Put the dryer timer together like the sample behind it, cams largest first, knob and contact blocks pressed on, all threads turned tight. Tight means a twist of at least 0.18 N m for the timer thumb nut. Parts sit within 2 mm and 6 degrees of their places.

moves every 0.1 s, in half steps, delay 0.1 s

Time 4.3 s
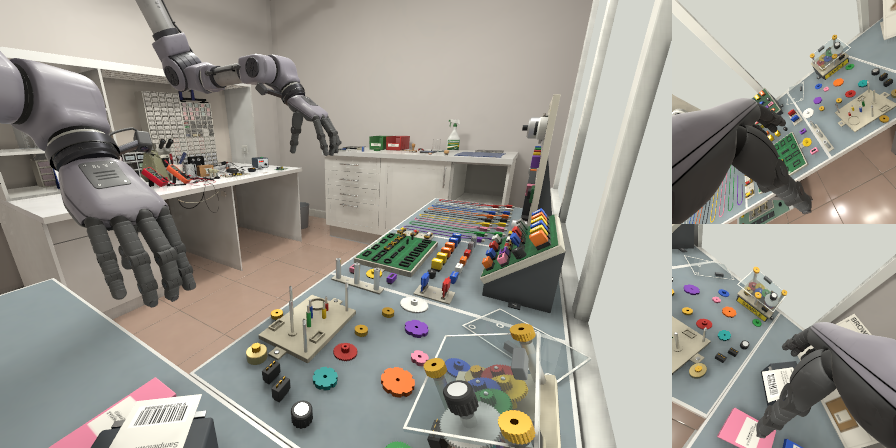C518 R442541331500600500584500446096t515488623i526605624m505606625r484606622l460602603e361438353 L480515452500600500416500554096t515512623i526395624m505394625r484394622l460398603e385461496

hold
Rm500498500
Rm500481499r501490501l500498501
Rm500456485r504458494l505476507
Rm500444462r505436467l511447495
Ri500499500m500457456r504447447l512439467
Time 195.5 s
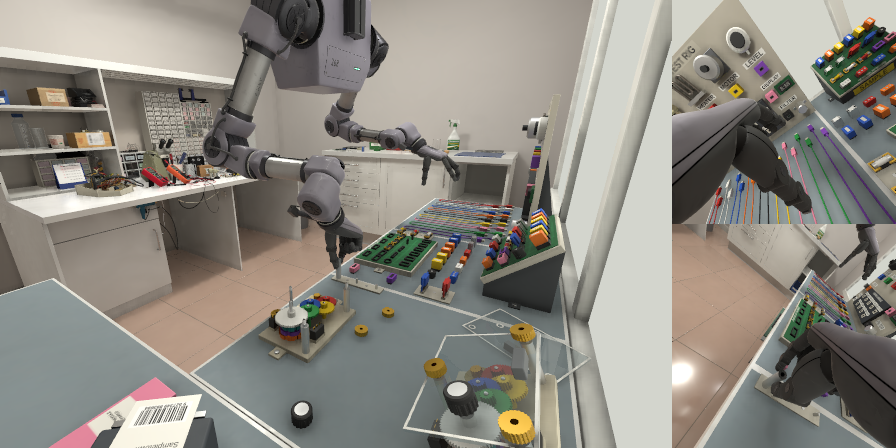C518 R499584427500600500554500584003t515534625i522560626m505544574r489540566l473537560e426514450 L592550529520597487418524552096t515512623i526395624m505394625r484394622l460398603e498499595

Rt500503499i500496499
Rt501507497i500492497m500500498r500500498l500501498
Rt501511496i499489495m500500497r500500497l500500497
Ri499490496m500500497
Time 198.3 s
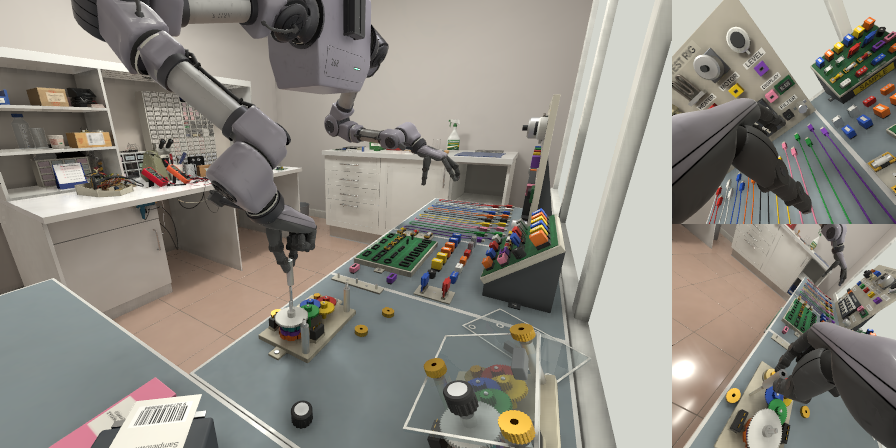C518 R474565385502600502554497584000t514536624i521558626m505545562r488542556l472540552e415455381 L592550528520597487418524552096t515512623i526395624m505394625r484394622l460398603e498499595

hold
hold
hold
Rt504511496r500501500l500501499
R500504500500500502500
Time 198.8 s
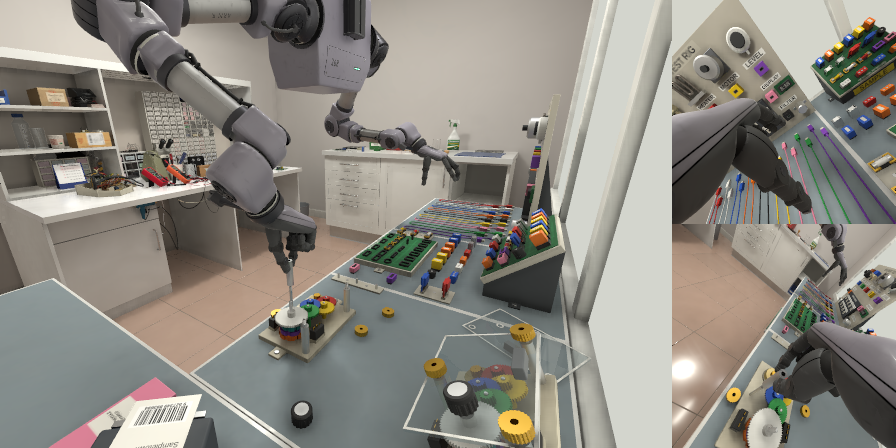C518 R474565385502600502554497584000t514536624i521558626m505545562r488542556l472540552e415455381 L592550529520597487418524552096t515512623i526395624m505394625r484394622l460398603e498499595

R500506500
R500508502
R500508500
R500510500
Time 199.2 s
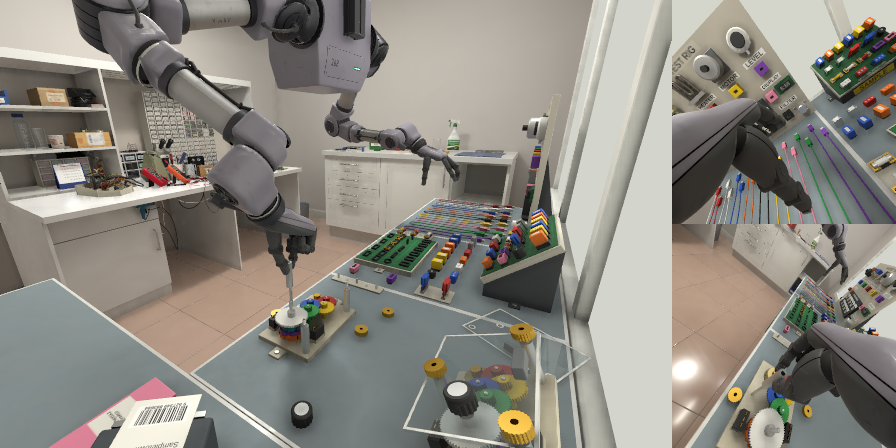C518 R474566385501600502554497584000t516536624i521558626m505545562r488543556l472541551e413460384 L592550529520597487418524552096t515512623i526395624m505394625r484394622l460398603e498499595

R500510502
hold
hold
R500500500498500500500
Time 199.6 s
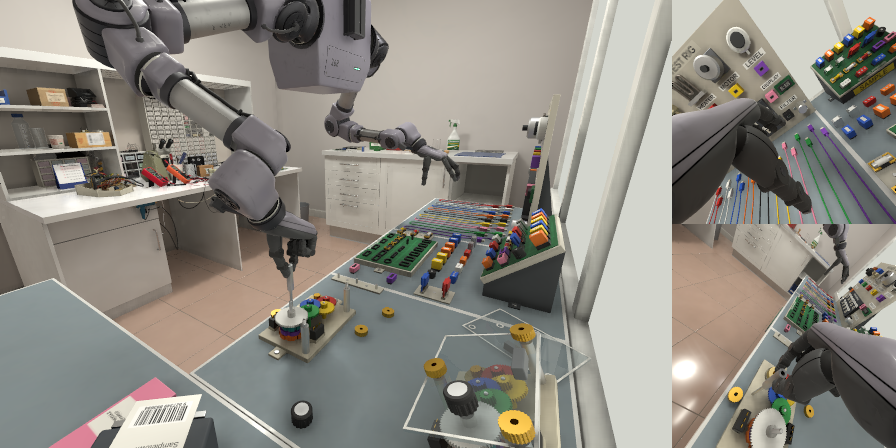C518 R474568385502600502554497584000t516536624i521558626m505545562r488543556l472541551e411463386 L592550529520597487418524552096t515512623i526395624m505394625r484394622l460398603e498499595

R500500500
hold
R500504498
R500516498
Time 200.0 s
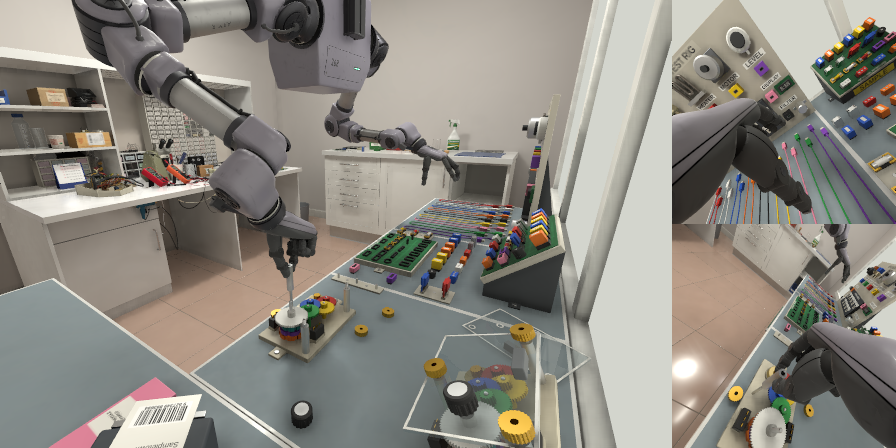C518 R474568385501600501554498584000t516536624i521558626m505545562r488543556l472541551e411463386 L592550528520597487418524552096t515512623i526395624m505394625r484394622l460398603e498499595

R500528500
R500536502
R500538500t502511497
R500538500
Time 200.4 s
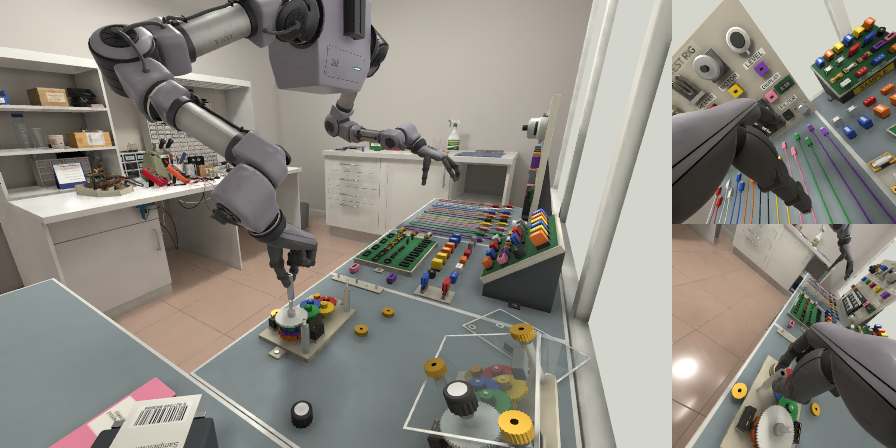C518 R474575385502600502554498584000t516536624i521558626m505545562r488543556l472541551e410477395 L592550529520597487418524552096t515512623i526395624m505394625r484394622l460398603e498499595

R500536500
R500534500
R500524500500500500500t501507498i499493498
R500514502t500501500i500499500
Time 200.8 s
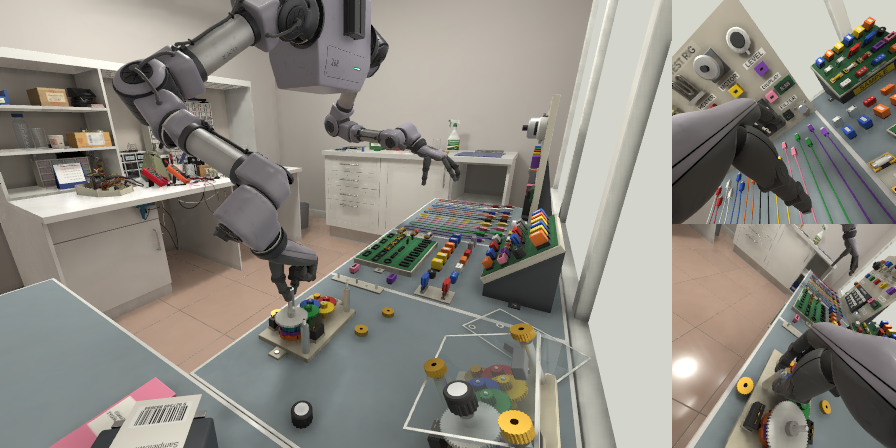C518 R474582385502600502554498584001t515536624i521558626m505545562r488543556l472541551e412485400 L592550529520597487418524552096t515512623i526395624m505394625r484394622l460398603e498499595

Rt500499500i500501500
hold
Rt501499500i500501500
Ri500501500
Rt501496500i501504500
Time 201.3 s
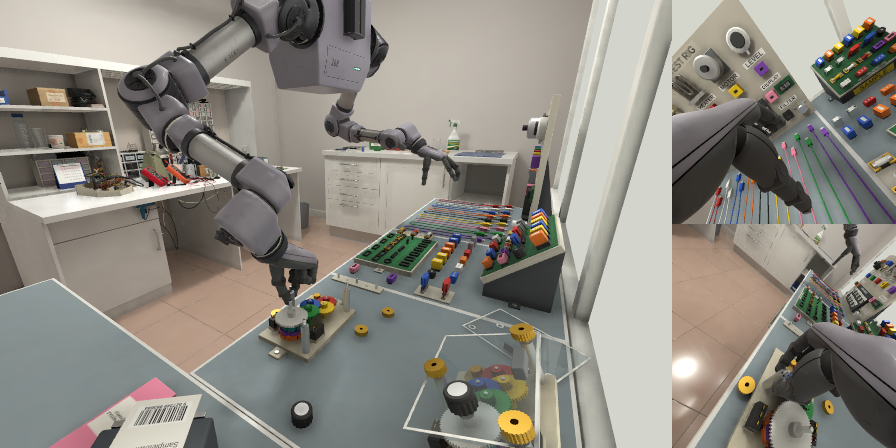C518 R474583385502600502554498584004t515534625i522560626m505545562r488543556l472541551e412487402 L592550529520597487418524552096t515512623i526395624m505394625r484394622l460398603e498499595

Rt500493499i500506499m500499505r500498504l500498503
Rm500498507r500499505l500499504
Rt499497500i500503500m500499509r500499505l500499504
Rt500499500m500500506r500499505l500499505
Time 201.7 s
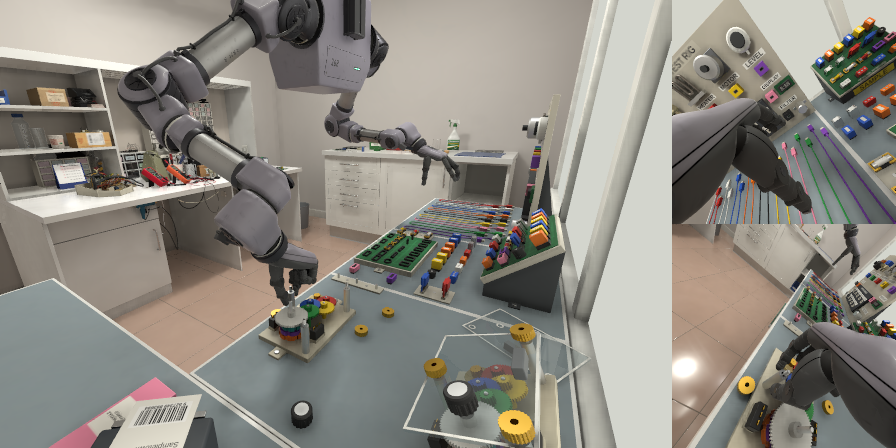C518 R474583385502600502554498584012t515528624i522565625m505543568r488541560l473539554e412487402 L592550529520597487418524552096t515512623i526395624m505394625r484394622l460398603e498499595

Rm500501505r500499505
Rr500499504l500499504
hold
hold
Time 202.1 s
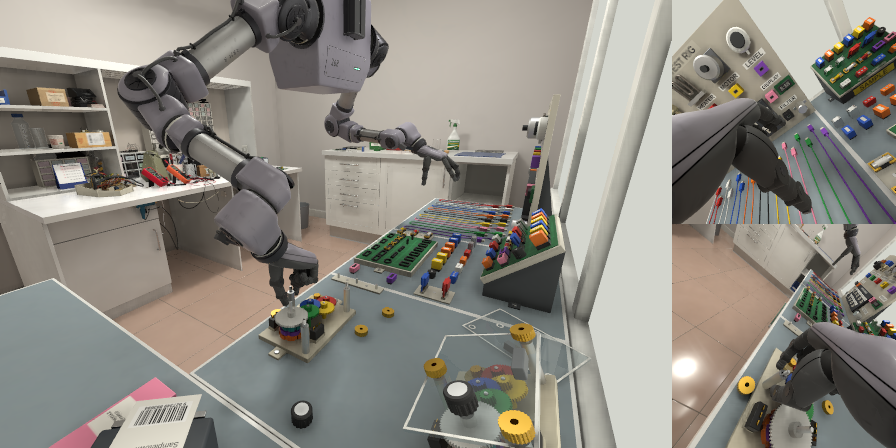C518 R474583385502600502554498584012t515527624i522566626m505544574r489540566l473538559e412487402 L592550529520597487418524552096t515512623i526395624m505394625r484394622l460398603e498499595

R500476498
R500450498
R498432496
R498422498
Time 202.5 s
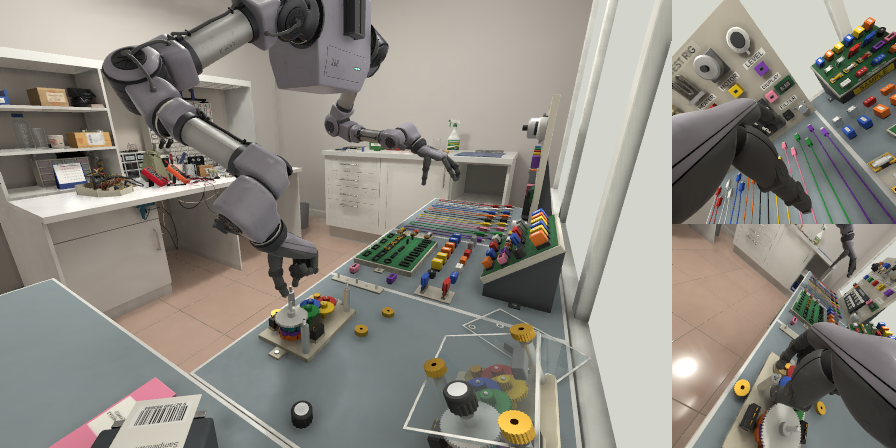C518 R474575385502600501554498584012t515527624i522566626m505544574r489540566l473538559e410480397 L592550529520597487418524552096t515512623i526395624m505394625r484394622l460398603e498499595

R500430500
R500444502
R502468502
R502488500
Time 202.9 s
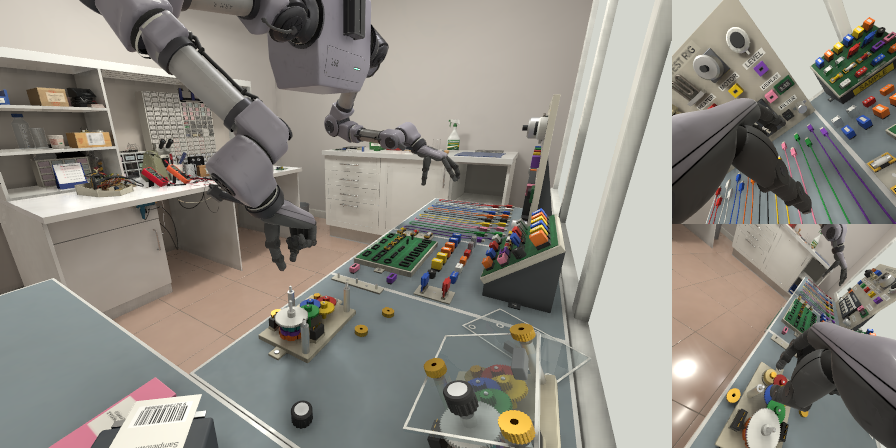C518 R474562385501600501553498584012t515527624i522566626m505544574r489540566l473538559e420448376 L592550528520597487418524552096t515512623i526395624m505394625r484394622l460398603e498499595

hold
hold
hold
B501495505
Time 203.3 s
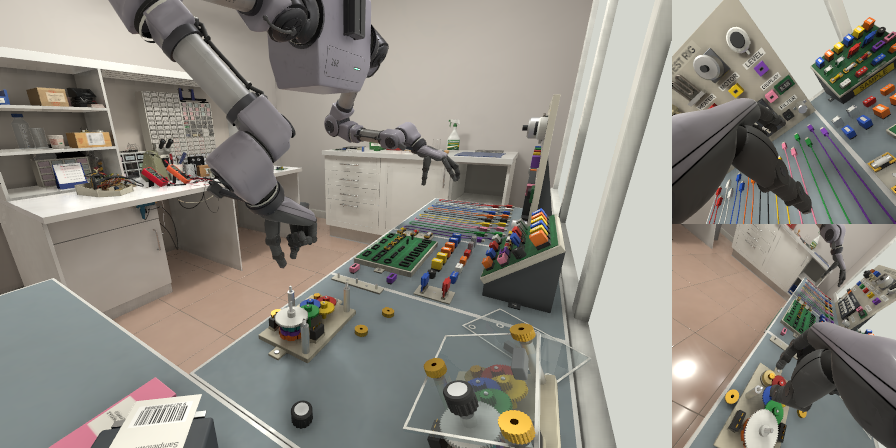C518 R474561385502600502554498584012t515527624i522566626m505544574r489540566l473538559e425443372 L592550528520597487418524552096t515512623i526395624m505394625r484394622l460398603e498499595

B502483518
B504469534
B506456548
B507447557
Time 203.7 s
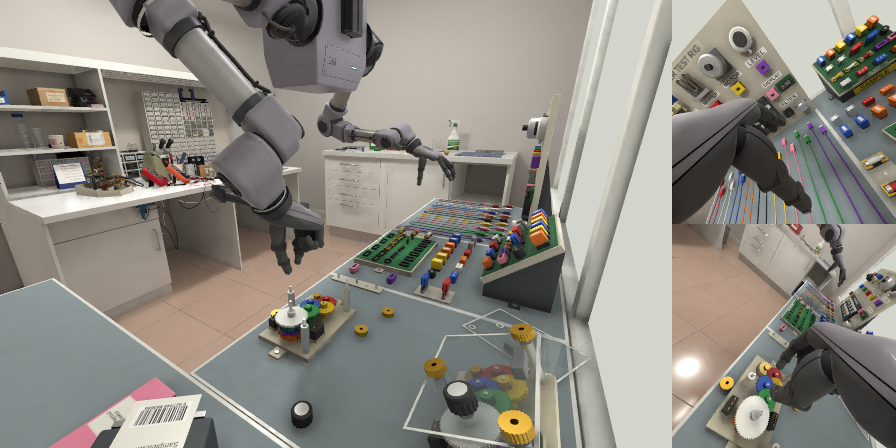C518 R478561376501600502548498588012t515527624i522566626m505544574r489540566l473538559e429443363 L586550528521597489415524547096t515512623i526395624m505394625r484394622l460398603e490499590

B508443561
B508442562
B508447558
B507455549
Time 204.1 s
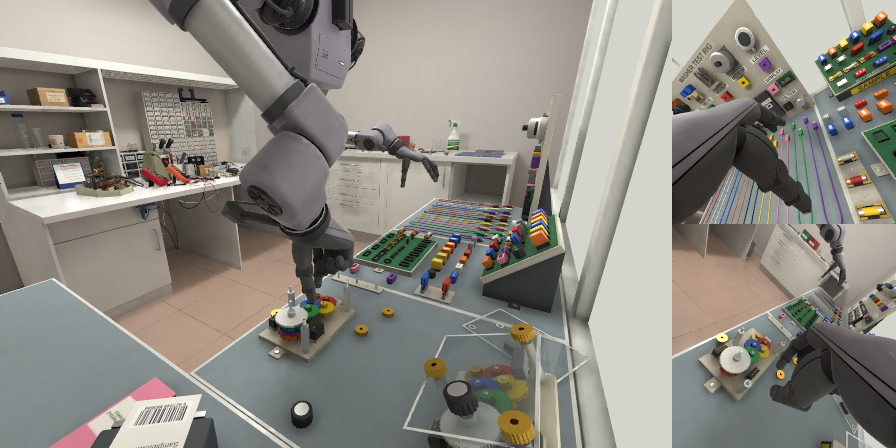C518 R493561351501600502529498596012t515527624i522566626m505544574r489540566l473538559e449443325 L568550521523597493407524528096t515512623i526395624m505394625r484394622l460398603e459499560

B505467536
B502482520
hold
hold
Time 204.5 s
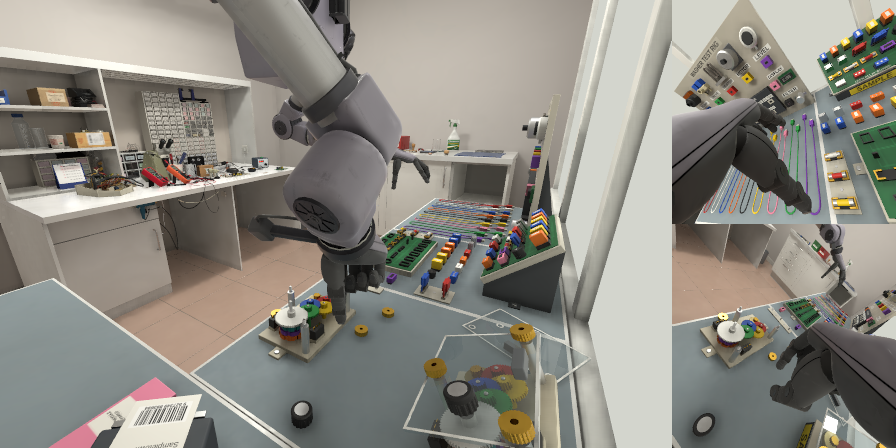C518 R500561343501600502522498598012t515527624i522566626m505544574r489540566l473538559e458443314 L562550518524597495405524521096t515512623i526395624m505394625r484394622l460398603e451499549

hold
hold
hold
hold
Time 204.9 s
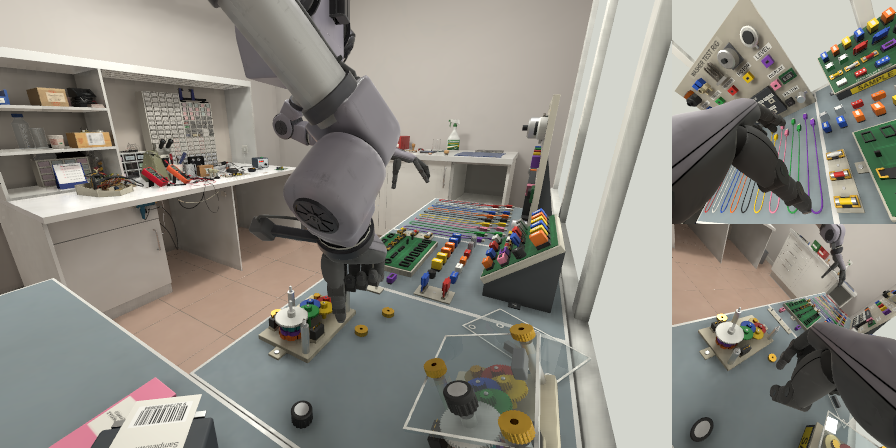C518 R500561343501600502522498598012t515527624i522566626m505544574r489540566l473538559e458443315 L562550518523597495405524522096t515512623i526395624m505394625r484394622l460398603e451499549

hold
Rt500497501i500505501m500500503
Rt499485503i502517503m500503521
Rt500472501i503530501m500522541
Rt500466498i503532498m500547546
Rt501474496i502523496m500551530
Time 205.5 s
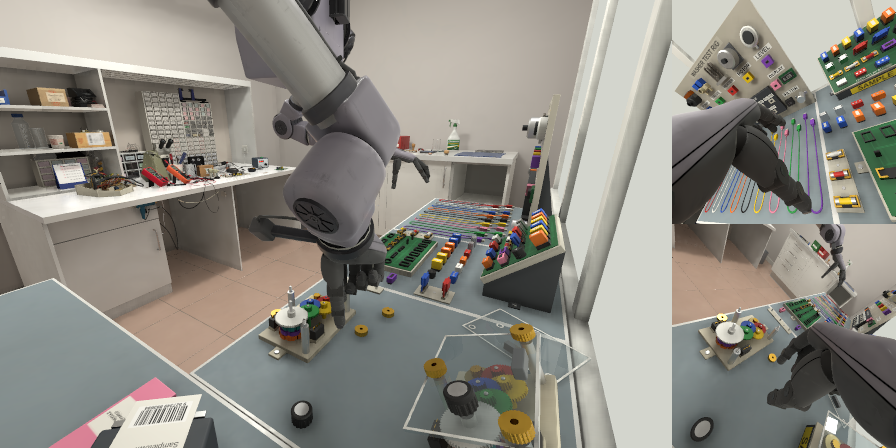C518 R500561343501600502522498598035t515514627i524582628m505547595r489540566l473538559e458443315 L562550518523597495405524522096t515512623i526395624m505394625r484394622l460398603e451499549

Rt500485497m500543511
Rm500523501
hold
hold
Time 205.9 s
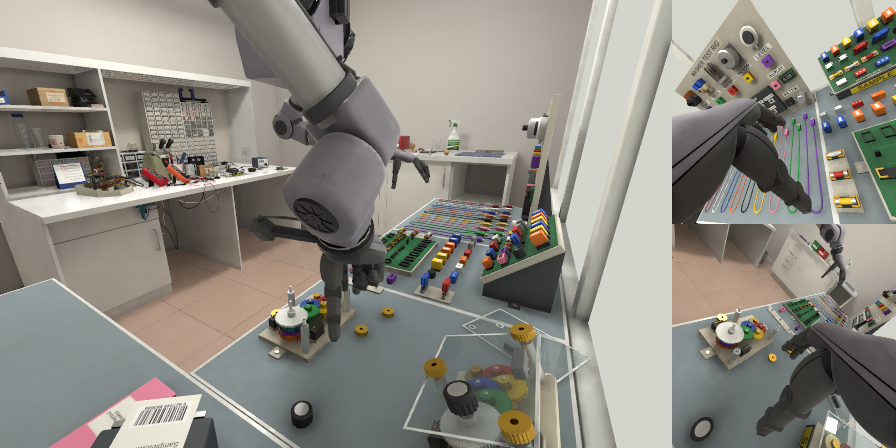C518 R500561343501600502522498598096t515488623i526603625m505604626r489540566l473538559e458443315 L562550518523597495405524522096t515512623i526395624m505394625r484394622l460398603e451499549

hold
R506502501500510500500t500506501i500499500m500499500
R512504502500520500500t500509501i500496500m500495500
R519504506500528502500t500512501i499493500m500492500
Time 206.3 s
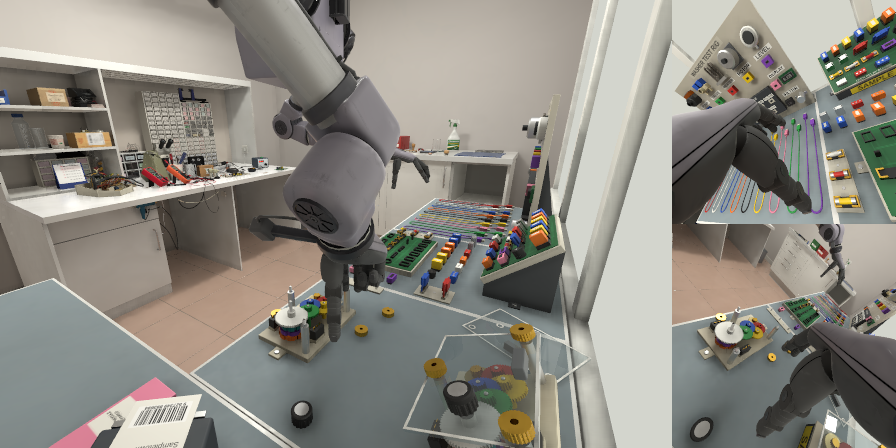C518 R501561343501600502525498597096t515489623i526603625m505606625r489540566l473538559e458443315 L562550518523597495405524522096t515512623i526395624m505394625r484394622l460398603e451499549

R523506505500534502500t500511500i499493499m500490500
R525506505498536502500t500511500m500489500
R525508505498538502500t500511500i499494499m500489500
R525508505498538500500t500511500i499493500m500489500
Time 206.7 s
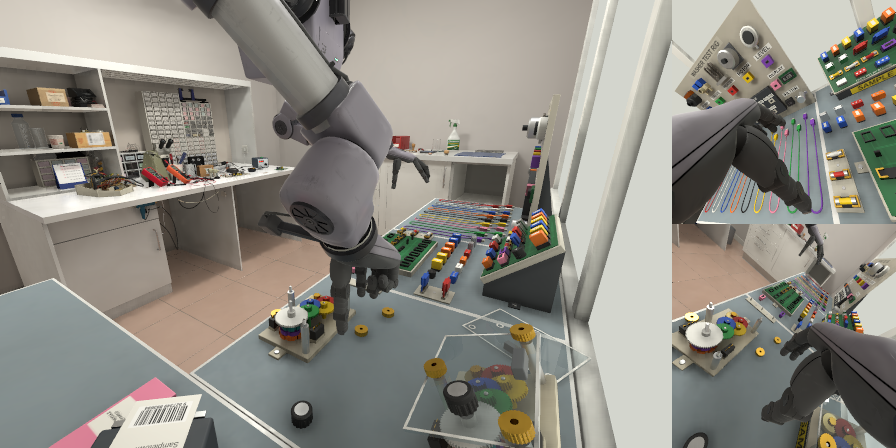C518 R506563344499600501550499587073t515505624i525592625m505593625r489540566l473538559e455446315 L562550518523597495405524522096t515512623i526395624m505394625r484394622l460398603e451499549

R523508505500538500500t500512500i499490500m500489500
R525506507500536500500t500512500i499489500m500489500
R525506507500536500500t500510500i499489500m500489500
R525506509498538500500t500509500i499489500m500489500
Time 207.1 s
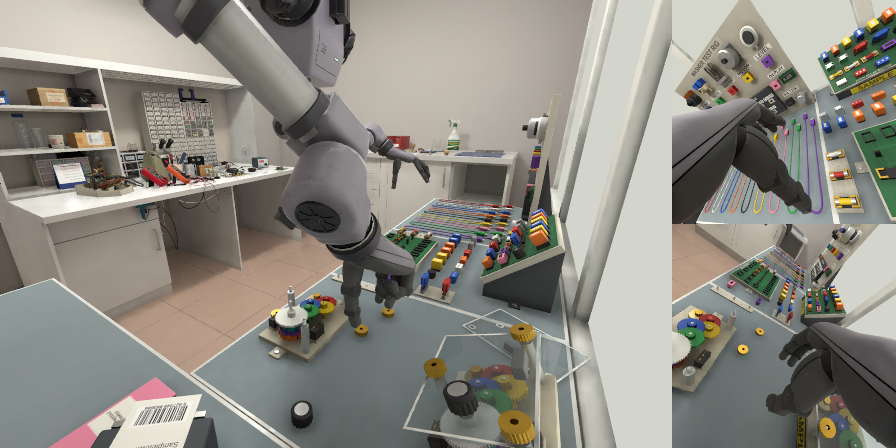C518 R510564345499600501570500572050t515517624i524582625m505581625r489540566l473538559e448450318 L563550518523597495405524522096t515512623i526395624m505394625r484394622l460398603e451499549

R525508507498538502500t500508500i499489500m500488500
R527508505498540502500t500508500i499489500m500489500
R525508505498538500500t500502500i499494500m500495500
R525506505498538500500t500503500i499494500m500496500
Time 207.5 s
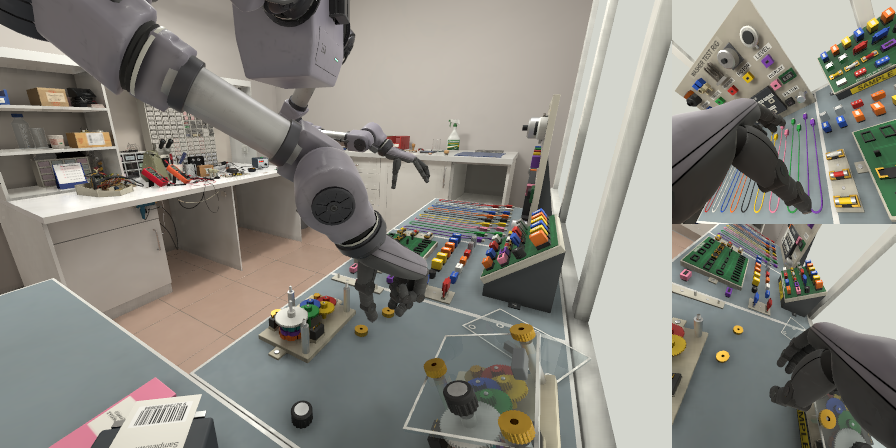C518 R517565347497600501589502546023t515528624i522567626m505566626r489540566l473538559e430472333 L562550518523597495405524522096t515512623i526395624m505394625r484394622l460398603e451499549

R525508505498538500500i500498499m500498499
R525508505498538500500t500507499i500496499m500496499r500500498l500500498
R525508505500538502500t500501500i500499500m500499500r500500501l500499500
R525506505500538502500t500502499i500499500m500499500r500500501
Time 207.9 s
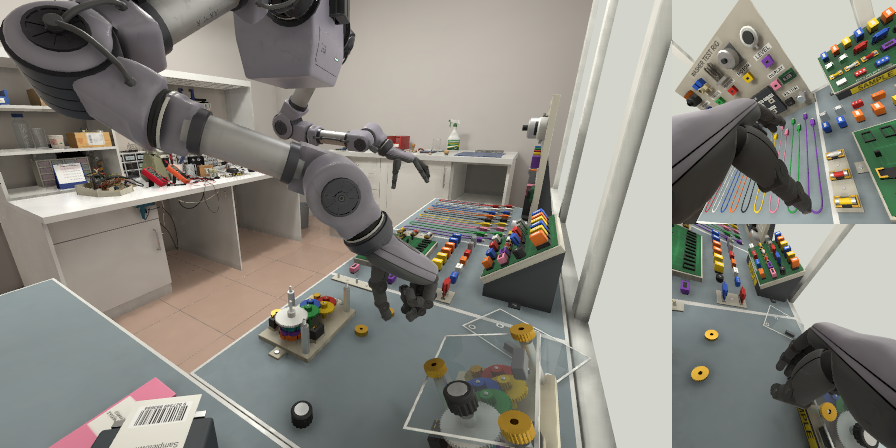C518 R521567348497600501597502522018t515530624i522563625m505563625r489540566l473538559e425485344 L562550518523597495405524522096t515512623i526395624m505394625r484394622l460398603e451499549

R525506505498538500500t500498500m500501500r500500501l500500501
R523506507498536500500
R525506505498536502500i500501500
R527506505498538502500
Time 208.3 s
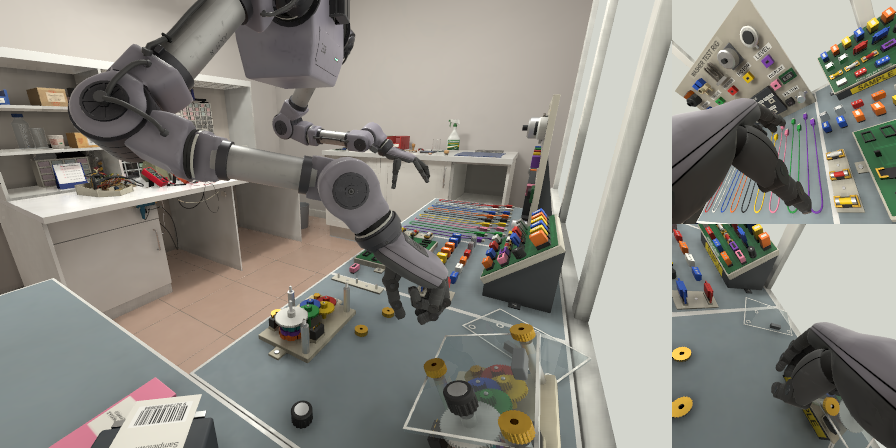C518 R527568349497600502600503494016t515531624i522562625m505563625r489540566l473538559e426499359 L562550518523597495405524522096t515512623i526395624m505394625r484394622l460398603e451499549

R525506507498536502500
R525508507498538502500
R525508505498538502500
R525506505498536502500
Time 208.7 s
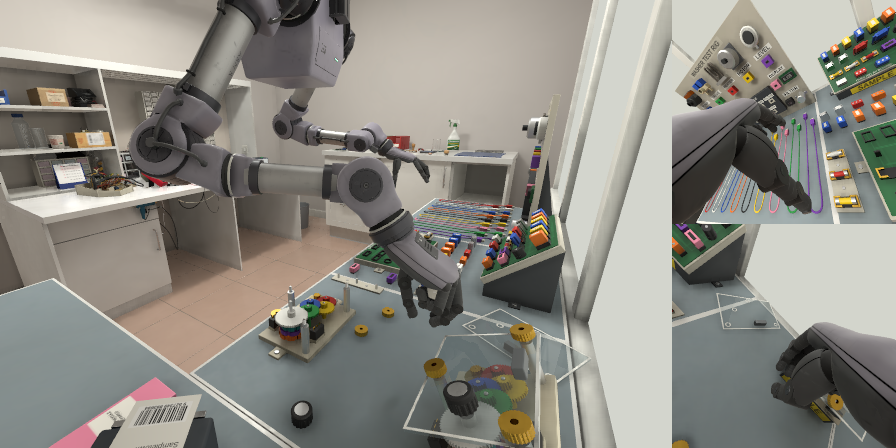C518 R533570350495600503593505463017t515531624i522563625m505563625r489540566l473538559e435513379 L562550518523597495405524522096t515512623i526395624m505394625r484394622l460398603e451499549

R525506505498536502500
R523506505500538500500
R523506505500536500500
R525506505500536502500
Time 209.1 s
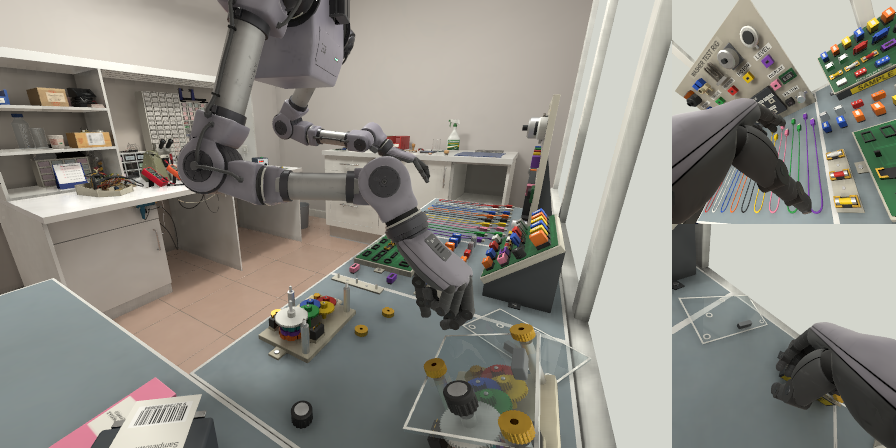C518 R538571351496600504579506438017t515531624i522563625m505563625r489540566l473538559e445519391 L562550518524597495405524522096t515512623i526395624m505394625r484394622l460398603e451499549

R527506505500536500500
R525506505500538500500
R523508505502538500500
R525508505502538500500
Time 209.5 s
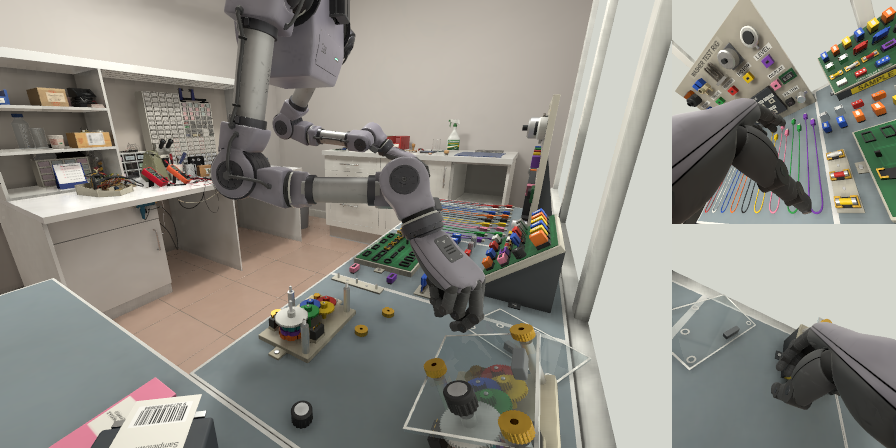C518 R543572352497600506561506421017t515531624i522563625m505563625r489540566l473538559e453522398 L562550518524597495405524522096t515512623i526395624m505394625r484394622l460398603e451499549

R525506505502536500500
R525506505502536500500
R523506505500538502500
R523506505500538502500
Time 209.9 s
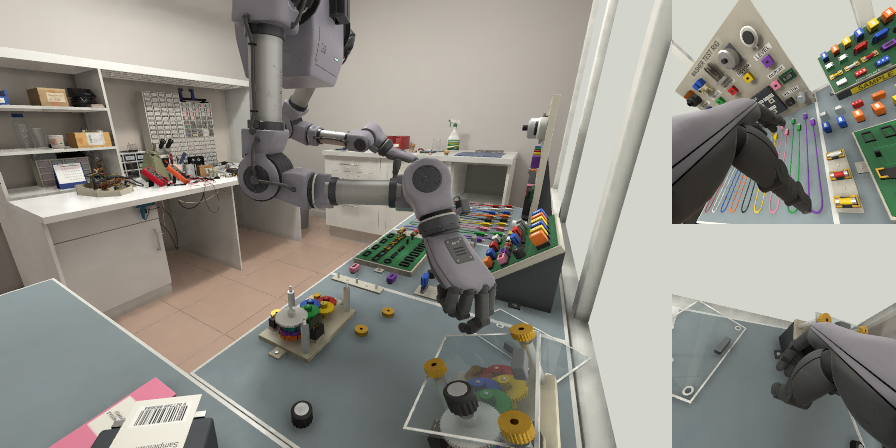C518 R549574354499600508534508406017t515531624i522563625m505563625r489540566l473538559e466524404 L562550518523597495405524522096t515512623i526395624m505394625r484394622l460398603e451499549

R525506505502536500500
R525506503502536500500
R523506505502538500500
R525508507502538500500
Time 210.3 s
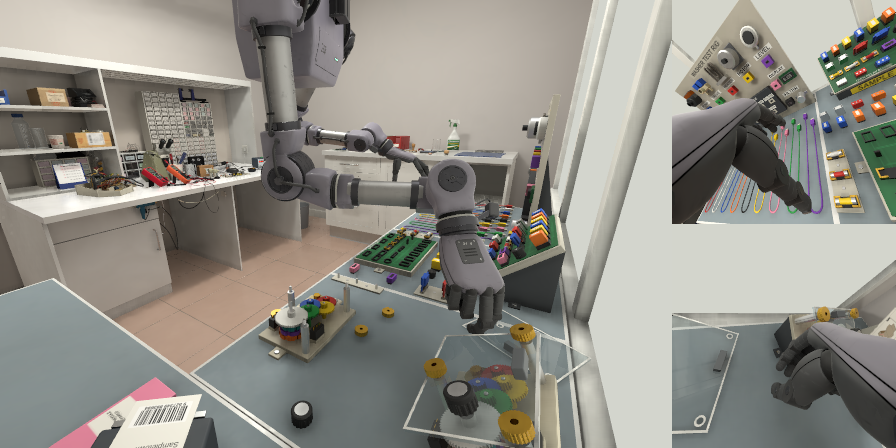C518 R553575354501600509510509401017t515531624i522563625m505563625r489540566l473538559e474524405 L562550518523597495405524522096t515512623i526395624m505394625r484394622l460398603e451499549

R525508505502536500500
R525506505502538502500
R523506505502538502500
R523506505502536500500
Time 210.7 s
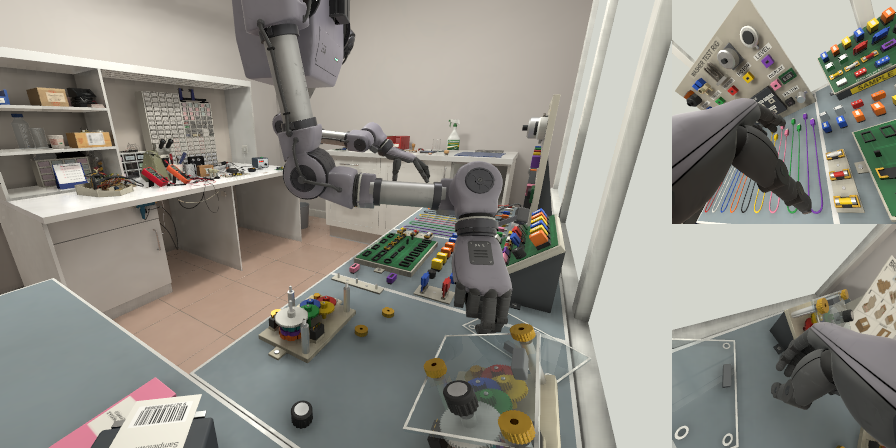C518 R559577356504599510481511402017t515531624i522563625m505563625r489540566l473538559e486523406 L562550518523597495405524522096t515512623i526395624m505394625r484394622l460398603e451499549

R523506505502536500500
R525506505502538500500
R525506505502538500500
R525506505502538502500
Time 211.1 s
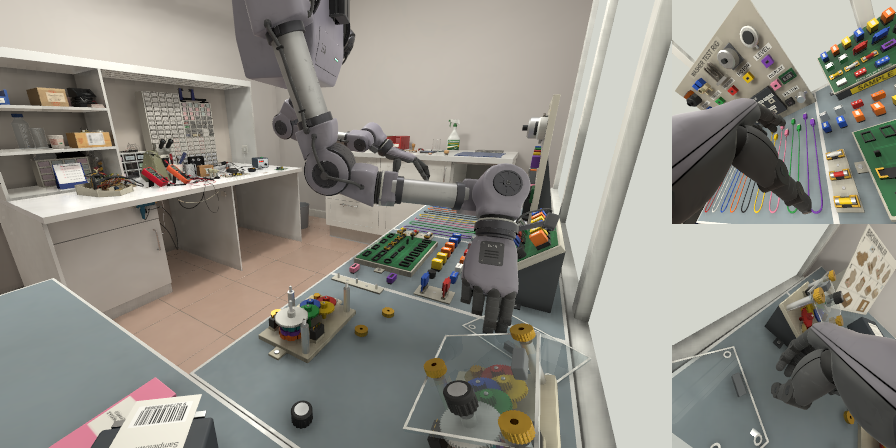C518 R565578357508599510451512413017t515531624i522563625m505563625r489540566l473538559e499520404 L562550518524597495405524522096t515512623i526395624m505394625r484394622l460398603e451499549

R525506505502536502500
R525506505502536500500
R523506505502538500500
R523506505502536500500
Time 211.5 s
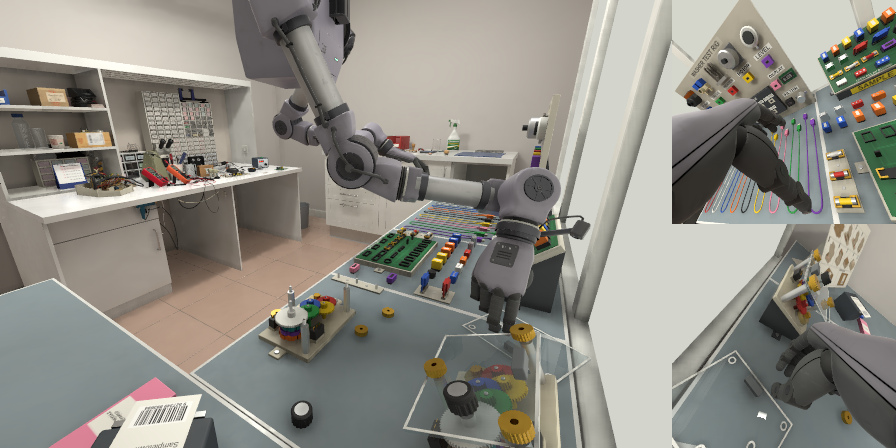C518 R570580358510599509432513428017t515531624i522563625m505563625r489540566l473538559e507516401 L562550518524597495405524522096t515512623i526395624m505394625r484394622l460398603e451499549

R523504505502534500500
R519504504502528500500
R512504502500520500500
R506502501500510500500
